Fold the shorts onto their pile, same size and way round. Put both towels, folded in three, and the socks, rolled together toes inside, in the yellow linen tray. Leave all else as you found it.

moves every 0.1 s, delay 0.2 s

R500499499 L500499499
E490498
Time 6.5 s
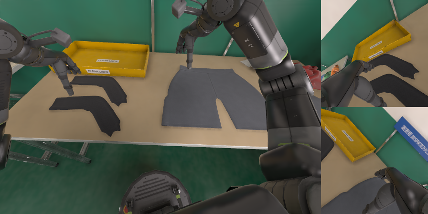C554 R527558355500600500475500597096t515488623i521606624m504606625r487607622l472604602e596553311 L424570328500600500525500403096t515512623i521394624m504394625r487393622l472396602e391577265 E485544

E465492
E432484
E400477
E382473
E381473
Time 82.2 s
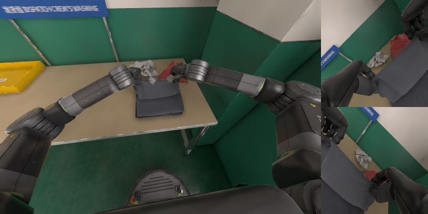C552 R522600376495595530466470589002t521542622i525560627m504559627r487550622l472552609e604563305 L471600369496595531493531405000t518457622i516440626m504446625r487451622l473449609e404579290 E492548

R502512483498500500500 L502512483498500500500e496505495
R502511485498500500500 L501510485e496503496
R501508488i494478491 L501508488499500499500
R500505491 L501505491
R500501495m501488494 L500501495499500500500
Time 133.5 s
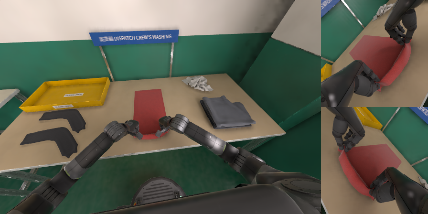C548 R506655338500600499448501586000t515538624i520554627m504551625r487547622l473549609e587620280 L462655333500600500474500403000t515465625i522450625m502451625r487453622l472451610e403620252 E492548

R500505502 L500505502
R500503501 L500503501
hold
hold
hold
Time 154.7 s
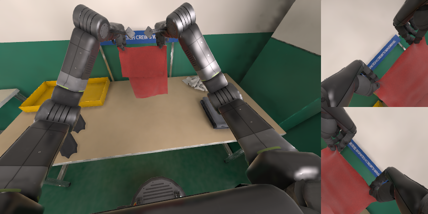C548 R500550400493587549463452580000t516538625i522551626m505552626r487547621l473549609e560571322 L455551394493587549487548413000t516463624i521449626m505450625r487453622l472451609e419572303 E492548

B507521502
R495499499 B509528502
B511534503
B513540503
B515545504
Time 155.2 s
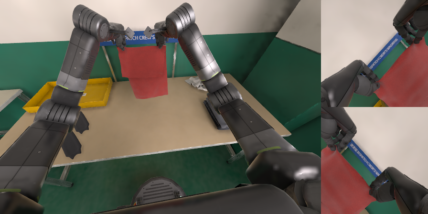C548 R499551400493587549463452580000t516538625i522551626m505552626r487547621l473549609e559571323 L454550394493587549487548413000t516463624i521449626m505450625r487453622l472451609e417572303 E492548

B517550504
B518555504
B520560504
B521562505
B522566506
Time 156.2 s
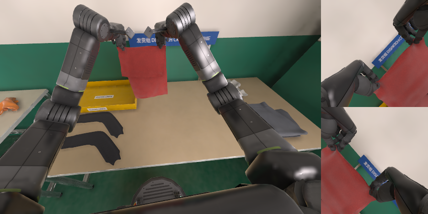C548 R500551400493587549463452580000t516538625i522551626m505552626r487547621l473549609e560571322 L455551394493587549487548413000t516463624i521449626m505450625r487453622l472451609e419572303 E492548

B523570506
B523569506
B522567505
B521565505
B520560505
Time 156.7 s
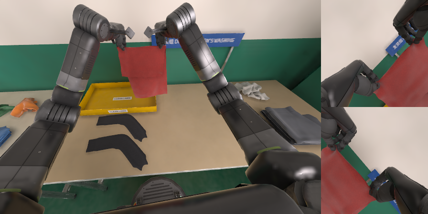C548 R500551400493587549463452580000t516538625i522551626m505552626r487547621l473549609e561571322 L455551394493587549487548413000t516463624i521449626m505450625r487453622l472451609e419572303 E492548

B519556505
B518553504
B516548503
B514542503
B512536503
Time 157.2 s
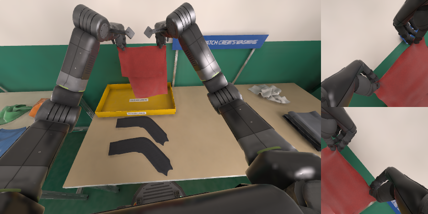C548 R500550400493587549463452580000t516538625i522551626m505552626r487547621l473549609e561571322 L455551394493587549487548413000t516463624i521449626m505450625r487453622l472451609e419572302 E492548

B510531503
B508525502
B506519501
B504511501
B502505501
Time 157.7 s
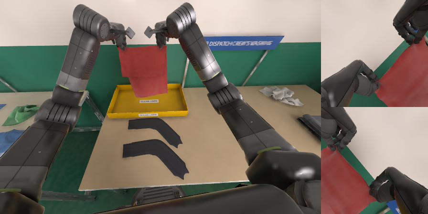C548 R500551400493587549463453580000t516538625i522551626m505552626r487547621l473549609e561571322 L455551394493587549487548413000t516463624i521449626m505450625r487453622l472451609e420572302 E492548

hold
hold
hold
hold
hold
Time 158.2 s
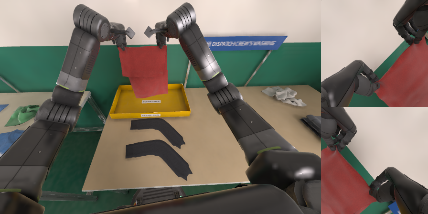C548 R500551400493587549463452580000t516538625i522551626m505552626r487547621l473549609e561571322 L455550394493587549487548413000t516463624i521449626m505450625r487453622l472451609e419572303 E492548

L499499499
hold
hold
L501498498
hold
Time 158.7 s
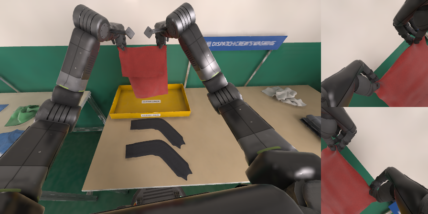C548 R500551400493587549463452580000t516538625i522551626m505552626r487547621l473549609e561571322 L455551394493587549487548413000t516463624i521449626m505450625r487453622l472451609e419572303 E492548

R500499498
R495499496 L495499497
R489499492501501500500 L489499494501501500500
R481499487501502500500 L481499491501502500500
R474500484501502500500 L475500489501503500500
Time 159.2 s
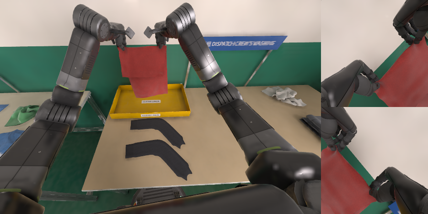C548 R499551400493587549463452580000t516538625i522551626m505552626r487547621l473549609e560571322 L454550394493587549487548413000t516463624i521449626m505450625r487453622l472451609e418572302 E492548

R472500483501502500500 L472500488501503500500
R473501483501503500500 L474501488501503500500
R476502485502503500500 L477501489501503500500
R478502486502503500500 L479503490501503500500
R480503488501502500500 L480503491501503500500
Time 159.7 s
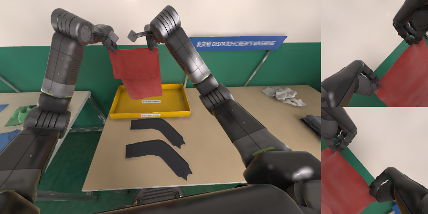C548 R488551393495586551466451580000t516538625i522551626m505552626r487547621l473549609e553572322 L443551390495586551483550415000t516463624i521449626m505450625r487453622l472451609e410576298 E492548

R482503489501502500500 L482503492501503500500
R484506491502502500500 L484506492502502500500
R485510491 L486510493502501501500
R487516492502500500500 L488516493502500501500
R489521493503500501500 L489520493502500500500
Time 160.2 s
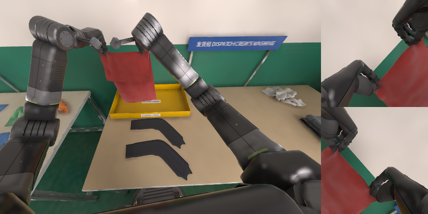C548 R477553388497585553469449580000t516538625i522551626m505552626r487547621l473549609e545573322 L433553386498585553479551417000t516463624i521449626m505450625r487453622l472451609e402580292 E492548

R491523495503500501500 L491523494502500500500
R493523496502500500500e501513496 L493523496502500500500
R495519497 L495519497502500500500
R498514497501500500500 L497514497
R499508498 L499507498
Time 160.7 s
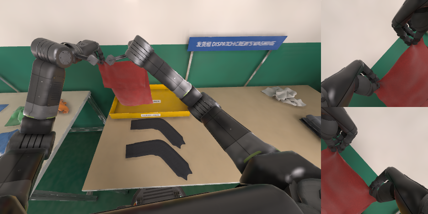C548 R471564386497582556470445578000t516538625i522551626m505552626r487547621l473549609e544581319 L427564383497583556479554419000t516463624i521449626m505450625r487453622l472451609e397589284 E492548

hold
hold
hold
hold
hold
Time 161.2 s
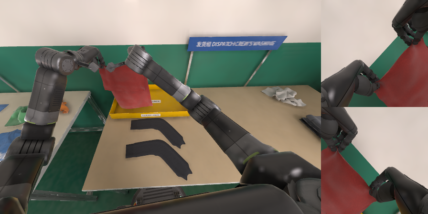C548 R470568385497582557470445578000t516538625i522551626m505552626r487547621l473549609e544583318 L425568383497582557479555419000t516463624i521449626m505450625r487453622l472451609e397591281 E492548

R503498498 L502498498
L503498498
R503498499
hold
hold
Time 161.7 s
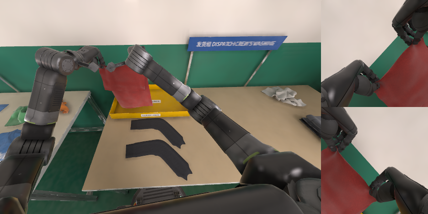C548 R470568385497582557470445578000t516538625i522551626m505552626r487547621l473549609e544583318 L426568383497582557479555419000t516463624i521449626m505450625r487453622l472451609e397591281 E492548

hold
L501498499
hold
R501498499
Re498502502 Le499502502
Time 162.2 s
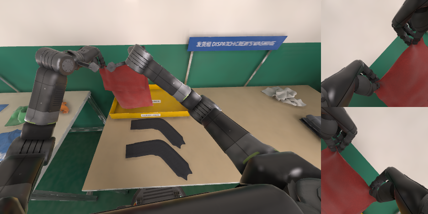C548 R471568385497582557470445578000t516538625i522551626m505552626r487547621l473549609e544583318 L426568383497582557479555419000t516463624i521449626m505450625r487453622l472451609e397591281 E492548

Re498504503 L501497499e499503504
R502498498e497505503 Le499505506
Re497504504 L501496499501500501500e500505506
Re496506504 Le500507507
R501498499e495507505 Le500508509
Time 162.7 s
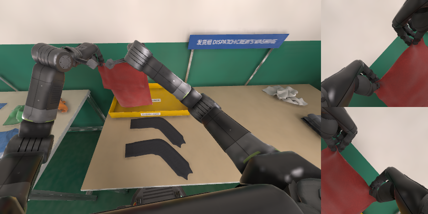C549 R471565385497582557470445578000t516538625i522551626m505552626r487547621l473549609e544581319 L426565382497582557479555419000t516463624i521449626m505450625r487453622l472451609e396589282 E492548

Re495507506 Le500508510
Re495508506 L502497499e500508511
Re495508507 Le500508511
Re494508507 Le500509512
Re494509507 Le500509512
